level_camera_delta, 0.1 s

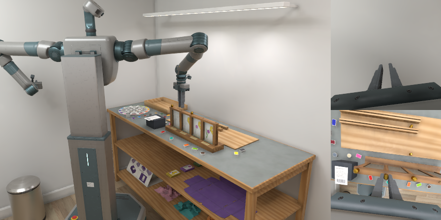R 103 556 1892, 0 100 0, 58 0 -82, 17. L -1056 415 2169, -36 -4 93, 93 1 36, 22. Base. Camera 774, -1 30 96, 100 2 0

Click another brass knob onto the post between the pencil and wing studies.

R500503501500500500483 L500500500500500500500 B500500500
